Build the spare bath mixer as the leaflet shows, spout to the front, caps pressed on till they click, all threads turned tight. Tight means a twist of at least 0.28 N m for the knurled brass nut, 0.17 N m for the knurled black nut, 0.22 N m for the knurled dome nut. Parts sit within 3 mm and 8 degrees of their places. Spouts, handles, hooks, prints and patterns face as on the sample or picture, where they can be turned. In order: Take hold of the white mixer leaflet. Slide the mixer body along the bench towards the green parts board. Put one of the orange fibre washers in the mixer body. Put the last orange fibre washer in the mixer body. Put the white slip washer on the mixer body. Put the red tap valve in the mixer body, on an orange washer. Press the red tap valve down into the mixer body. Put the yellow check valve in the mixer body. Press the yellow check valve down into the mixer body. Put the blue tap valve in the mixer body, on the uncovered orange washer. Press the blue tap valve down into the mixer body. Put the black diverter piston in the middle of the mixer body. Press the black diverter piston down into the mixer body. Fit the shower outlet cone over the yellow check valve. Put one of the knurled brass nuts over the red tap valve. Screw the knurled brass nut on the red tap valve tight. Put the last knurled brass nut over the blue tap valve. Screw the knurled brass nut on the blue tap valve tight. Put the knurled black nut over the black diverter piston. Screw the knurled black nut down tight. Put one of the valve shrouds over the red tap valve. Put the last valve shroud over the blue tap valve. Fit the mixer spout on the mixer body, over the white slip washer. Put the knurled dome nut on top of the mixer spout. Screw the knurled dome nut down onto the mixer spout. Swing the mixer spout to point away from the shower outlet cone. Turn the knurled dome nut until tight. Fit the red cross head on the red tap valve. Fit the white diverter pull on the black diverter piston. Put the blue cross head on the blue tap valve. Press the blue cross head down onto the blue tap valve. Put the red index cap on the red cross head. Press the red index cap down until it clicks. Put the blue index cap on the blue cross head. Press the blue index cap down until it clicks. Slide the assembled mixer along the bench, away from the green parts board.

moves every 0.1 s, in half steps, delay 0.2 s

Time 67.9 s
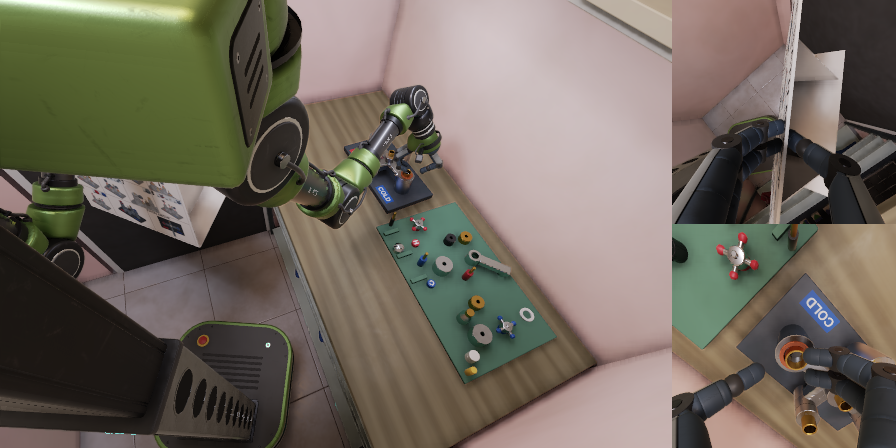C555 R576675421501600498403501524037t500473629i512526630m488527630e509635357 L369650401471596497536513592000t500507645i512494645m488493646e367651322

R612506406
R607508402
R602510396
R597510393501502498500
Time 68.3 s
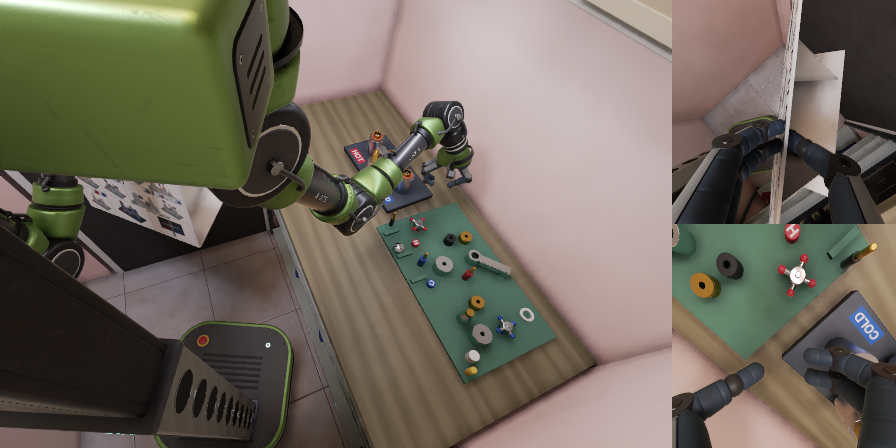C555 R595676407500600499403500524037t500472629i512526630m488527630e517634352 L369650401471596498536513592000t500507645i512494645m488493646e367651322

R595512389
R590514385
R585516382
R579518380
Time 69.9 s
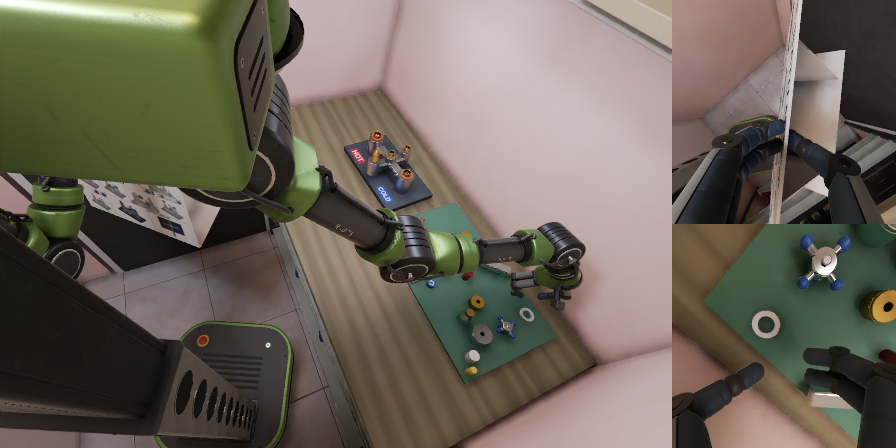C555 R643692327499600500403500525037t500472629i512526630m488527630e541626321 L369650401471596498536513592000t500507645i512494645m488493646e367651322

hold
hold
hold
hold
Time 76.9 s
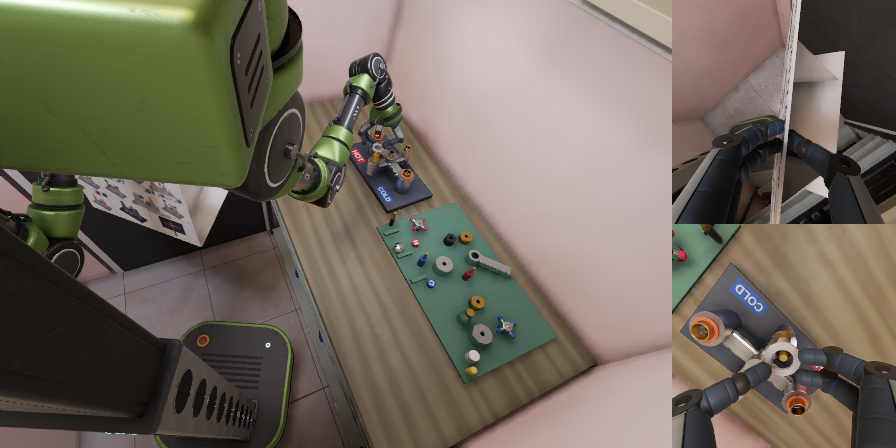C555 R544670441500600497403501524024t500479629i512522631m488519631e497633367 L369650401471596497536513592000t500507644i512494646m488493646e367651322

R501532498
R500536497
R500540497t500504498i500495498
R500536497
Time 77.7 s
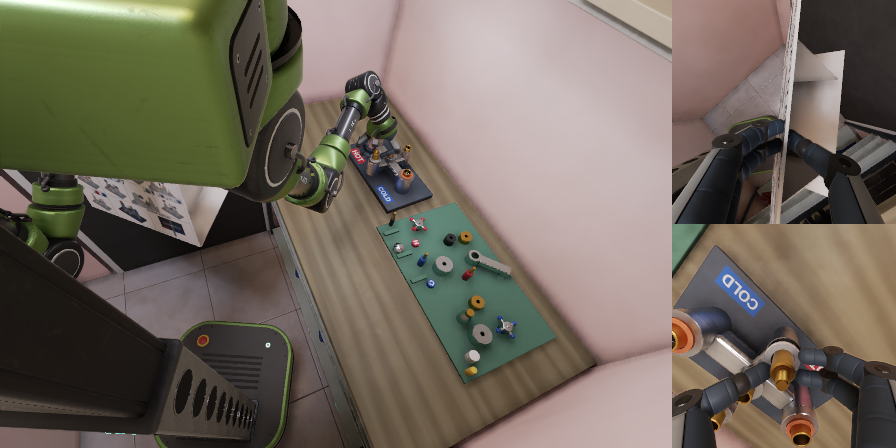C555 R544681441502600498403502524024t500480629i512522631m488518631e496634365 L369650401471596497536513592000t500507644i512494646m488493646e367651322

hold
hold
Rt500502499i500497499m500499500
Rt500500501i500499500m500499500
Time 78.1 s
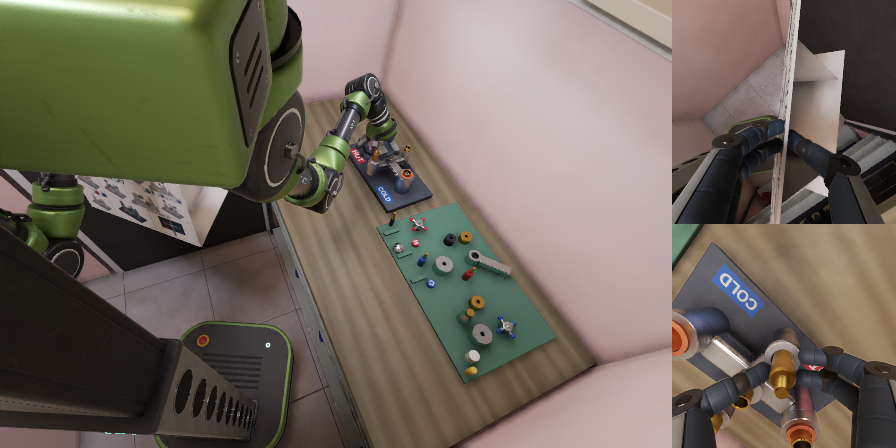C555 R544682441502600498403502524024t500480629i512522631m488518631e496634365 L369650401471596497536513592000t500507644i512494646m488493646e367651322

Rt500498500i500502500m500502500
Rt500497500i500503500m500503500
Rt500495500i500505500m500505500
Rt500495500m500507500
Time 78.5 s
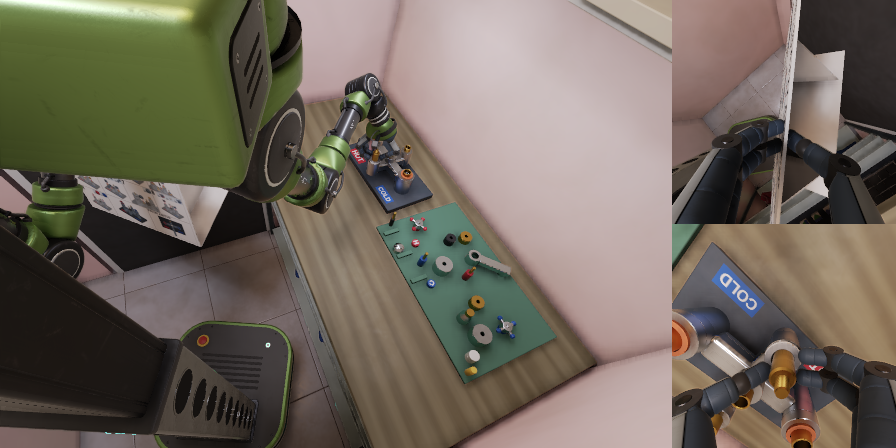C555 R544682441502600498403502524024t500479629i512522631m488519631e496634365 L369650401471596497536513592000t500507644i512494646m488493646e367651322

Rt500496500
hold
Ri500500499
hold
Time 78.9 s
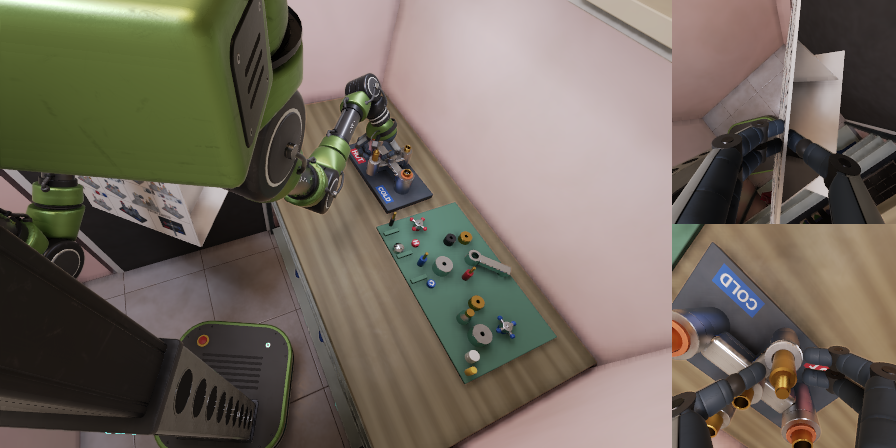C555 R544682441502600498403502524036t500474629i512527631m488525631e496634365 L369650401471596497536513592000t500507644i512494646m488493646e367651322

R498496499
hold
hold
R500496497
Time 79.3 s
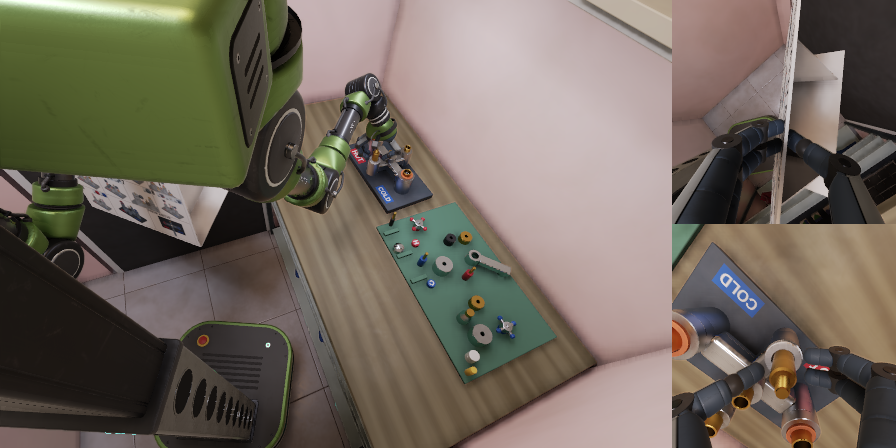C555 R544682441502600498403502524037t500473629i512527630m488527631e496634365 L369650401471596497536513592000t500507644i512494646m488493646e367651322

R500488497
R500478497
R498468499
R498466499
R498472499
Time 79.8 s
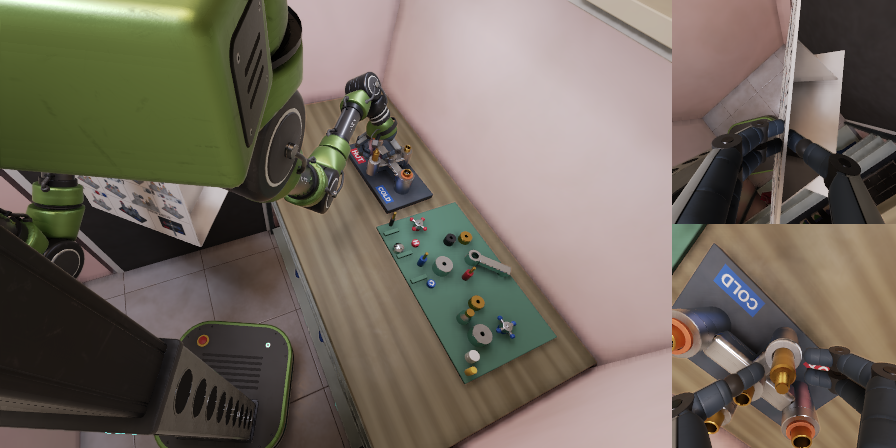C555 R544680441502600498403502524037t500473629i512527630m488527631e496634366 L369650401471596497536513592000t500507644i512494646m488493646e367651322

R498482496
hold
hold
hold
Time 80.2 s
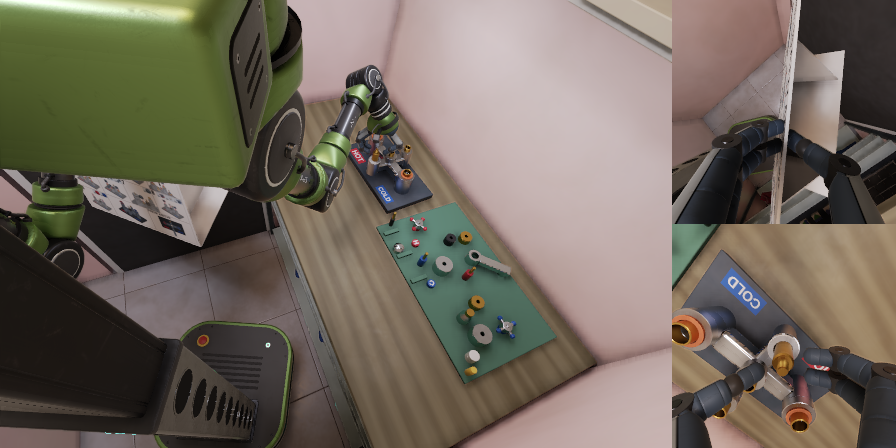C555 R544676441502600498403502524037t500473629i512527630m488527631e496634366 L369650401471596497536513592000t500507644i512494646m488493646e367651322

Rt500499501i500500501
Rt500494506i500505506m500505505 Lt500475485i500523487
Rt500479515i500520514m500520514
Rt500464516i500536516m500536516
Rt500464509i500539509m500539509
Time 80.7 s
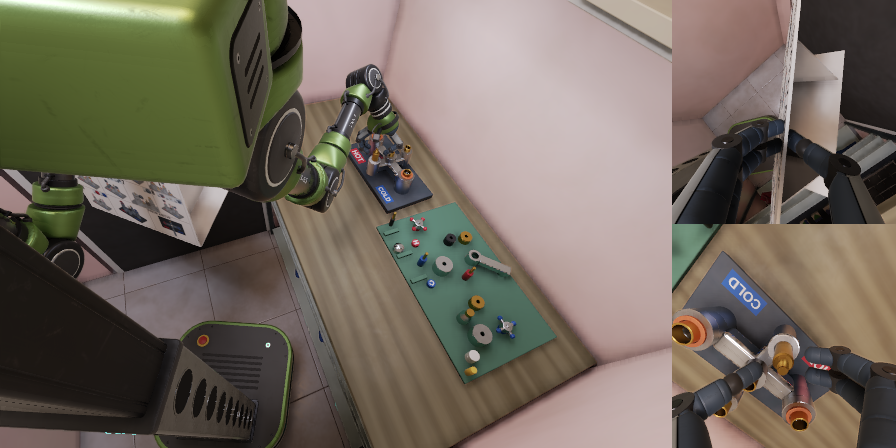C555 R544676441502600498403502524053t500464637i512534638m488534638e496634366 L369650401471596497536513592000t500507644i512494646m488493646e367651322

hold
Rt500487499i500512499m500512499
Rt500494499i500503499
hold
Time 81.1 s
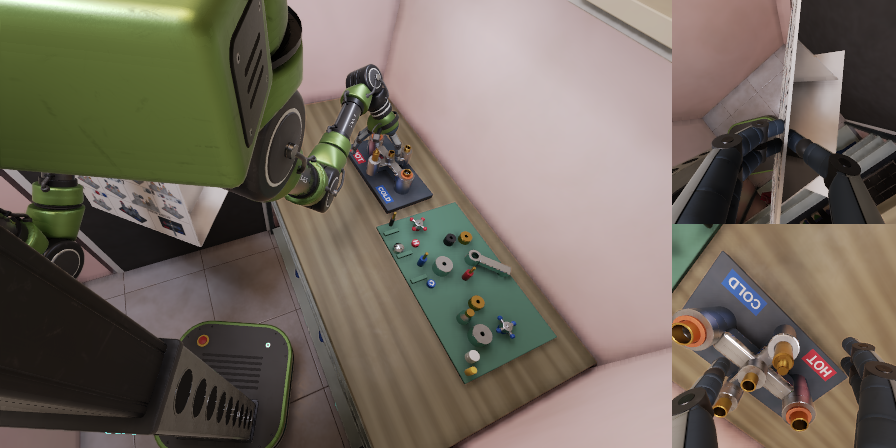C555 R544676441502600498403502524126t500428646i512573647m488573647e496634366 L369650401471596497536513592000t500507644i512494646m488493646e367651322

R498494499
R498468499
R502440497t500504500i500496500m500495500
R521424485t500512500i500488500m500488500
R542428469t500512500i500488500m500489500
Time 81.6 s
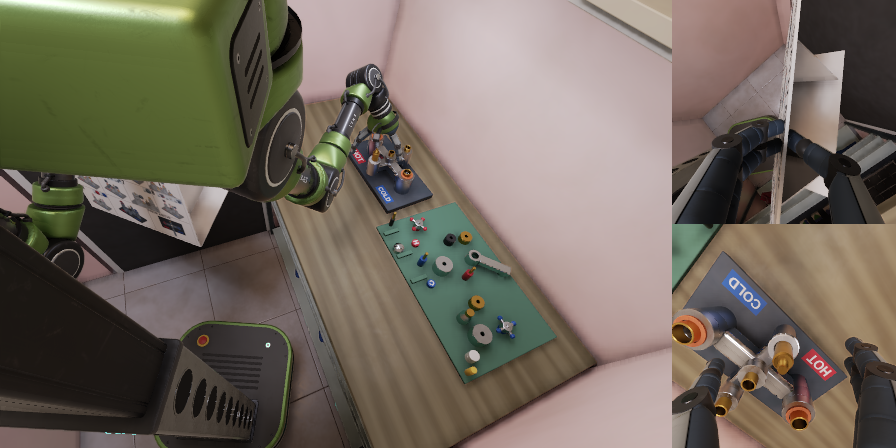C555 R544675441502600498403502524126t500425645i512574647m488574647e496634366 L369650401471596497536513592000t500507644i512494646m488493646e367651322

R571450445502502501500t500511499i500489499m500490499
R591474428t500511500i500489500m500490500
R605492413t500511500i500488500m500489500
R607500407t500512500i500488500m500489500
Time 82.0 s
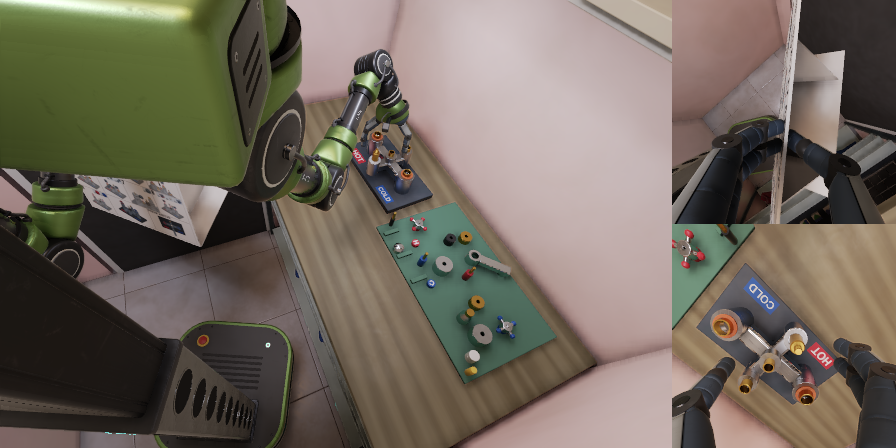C555 R550664437502600499403502524105t500438646i512560647m488561647e499633366 L369650401471596497536513592000t500507644i512494646m488493646e367651322

R603504402t500511500i500488500m500489500
R596506397t500511500i500488500m500489500
R593508392t500512500i500488500m500489500
R588510388t500512500i500488500m500488500
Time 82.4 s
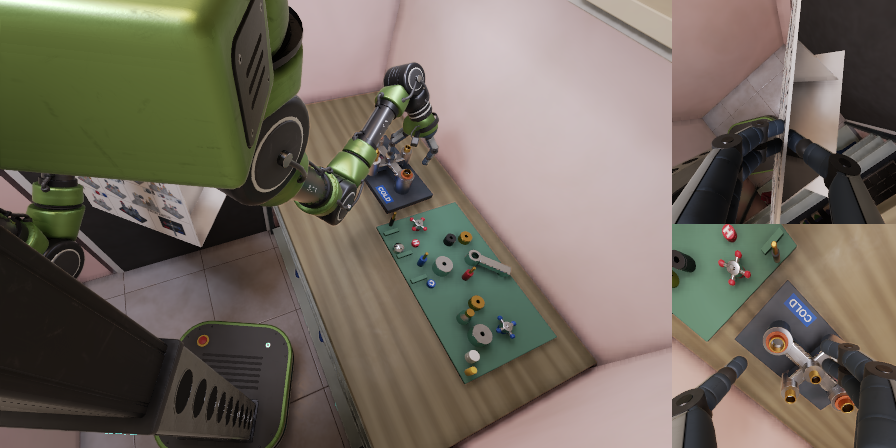C555 R570663421501600499403501524074t500454646i512544647m488546647e506636357 L369650401471596497536513592000t500507644i512494646m488493646e367651322

R585514386t500512500i500488500m500488500
R579516384502500501500t500512500i500488500m500488500
R574520381t500511500i500494500m500487500
R568520379t500506500i500495500m500494500
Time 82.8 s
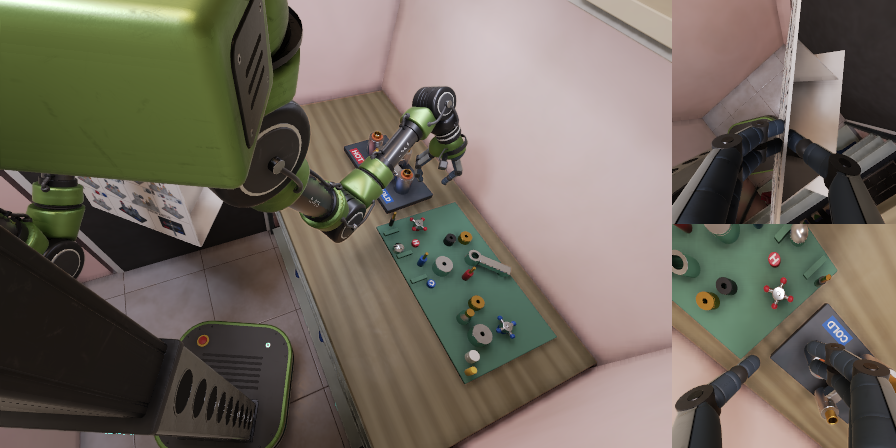C555 R583665405501600499403501524049t500467646i512531647m488534647e509638350 L369650401471596497536513592000t500507644i512494646m488493646e367651322

R563524375t500504500i500496500m500495500
R557524373t500504499i500496499m500497499
R552528370t500501500i500498500m500498500
R546530371m500499500
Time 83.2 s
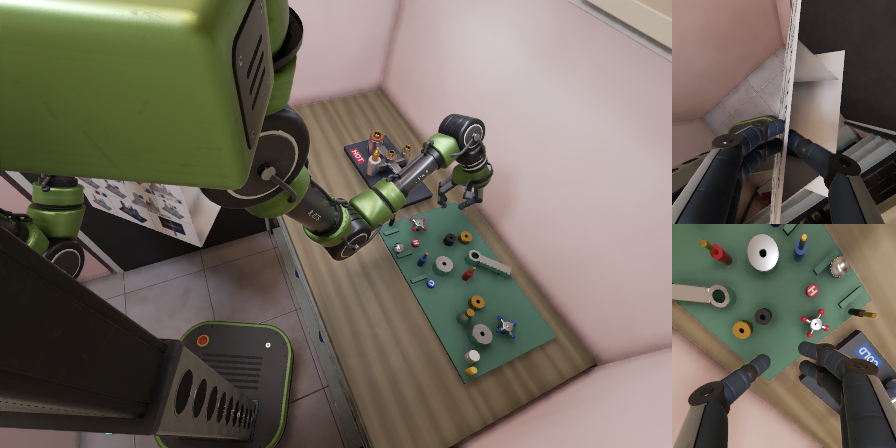C555 R595669385500600500403500524030t500477646i512523647m488523647e512640341 L369650401471596497536513592000t500507644i512494646m488493646e367651322

R540532369
R535536373501502498500
R527536391
R518534414
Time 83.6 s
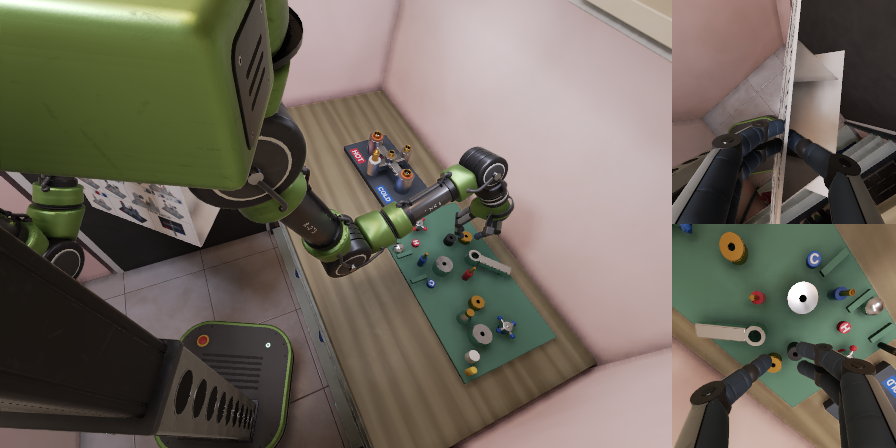C555 R604674364500600500403500524026t500478646i512521647m488522647e512643332 L369650401471596497536513592000t500507644i512494646m488493646e367651322

R509522447500500500500
hold
hold
hold
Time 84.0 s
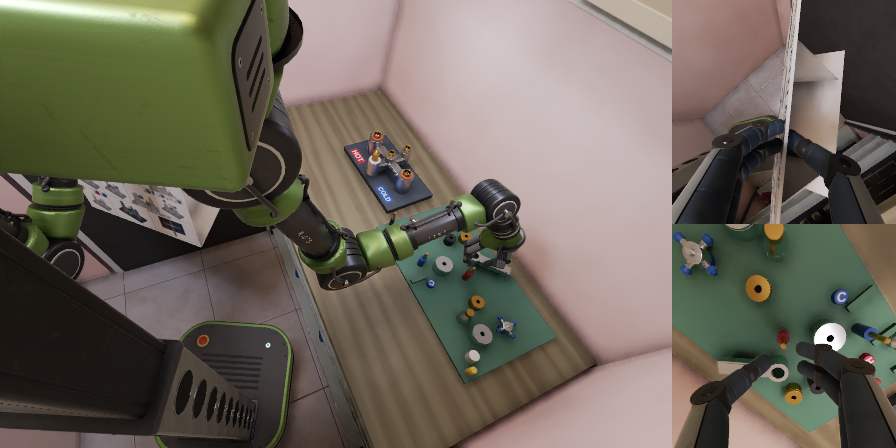C555 R608680349500600501403500525026t500478646i512521647m488521647e510644326 L369650401471596498536513592000t500507644i512494646m488493646e367651322

hold
hold
hold
hold
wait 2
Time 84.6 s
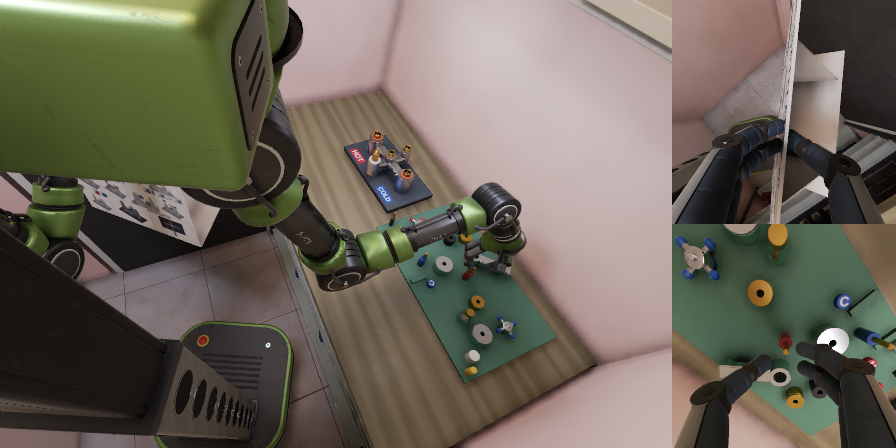C555 R608680348500600500403500525026t500478646i512521647m488521647e510644326 L369650401471596498536513592000t500507644i512494646m488493646e367651322

R498510499
R498524499500498500500
R497538498
R497544498
R497548498
R500548497
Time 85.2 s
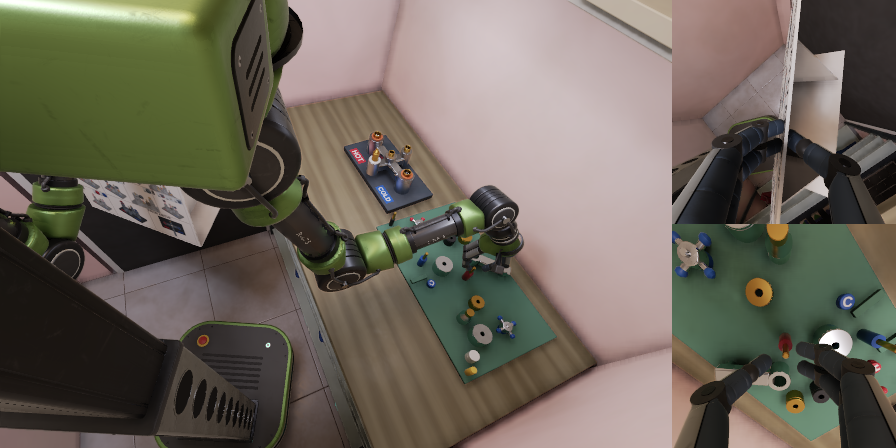C555 R608685348500600500403500524026t500478646i512521647m488521647e510645326 L369650401471596497536513592000t500507644i512494646m488493646e367651322

R500542497
R500532497
R498518499 Li500524486m500522488
hold
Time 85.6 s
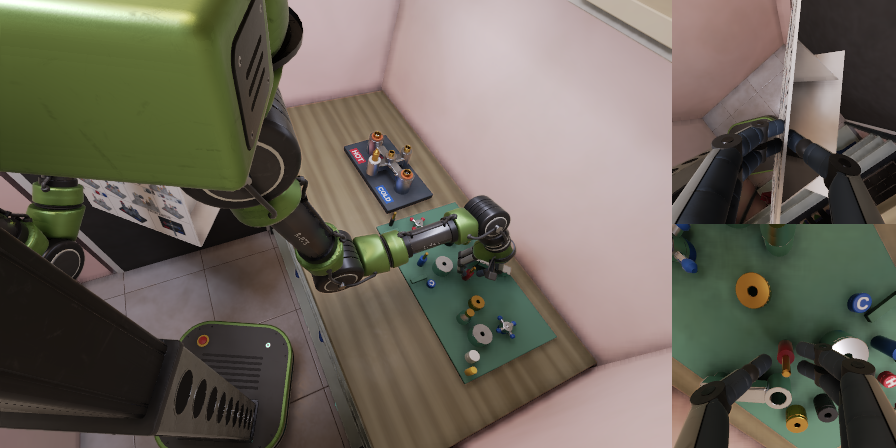C555 R608692348500600500403500524026t500478646i512521647m488521647e509645325 L369650401471596497536513592000t500507644i512494646m488493646e367651322

hold
hold
Rt500506500i500495500m500495500
hold
Rt500506500i500495500m500494500
